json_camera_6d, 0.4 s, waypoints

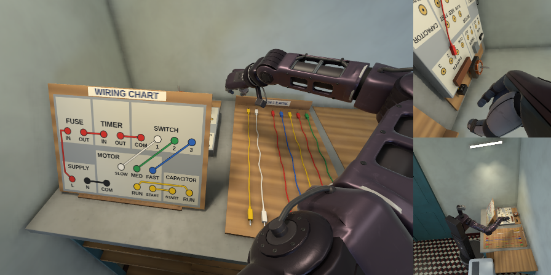R 104 -152 640, 22 15 96, -93 -25 26, 12, tips 12 23 105, 13 57 105, 5 37 62, -8 34 55, -18 33 50. Base. Head -45 42. Camera 484, 0 -74 -67
{"arm": {"position": [0.104, -0.152, 0.640], "rotation": [-0.285, 0.955, -0.087, -0.932, -0.255, 0.258], "gripper": 0.012, "thumb": [0.012, 0.023, 0.105], "index": [0.013, 0.057, 0.105], "middle": [0.005, 0.037, 0.062], "ring": [-0.008, 0.034, 0.055], "little": [-0.018, 0.033, 0.050]}, "base": [0.000, 0.000, 0.000], "head": [-0.786, 0.734]}

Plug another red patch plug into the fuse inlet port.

{"arm": {"position": [-0.033, -0.106, 0.713], "rotation": [-0.173, 0.979, 0.110, -0.945, -0.196, 0.262], "gripper": 0.012, "thumb": [0.012, 0.023, 0.105], "index": [0.013, 0.057, 0.106], "middle": [0.005, 0.037, 0.062], "ring": [-0.009, 0.034, 0.055], "little": [-0.017, 0.033, 0.050]}, "base": [0.000, 0.000, 0.000], "head": [-0.788, 0.734]}
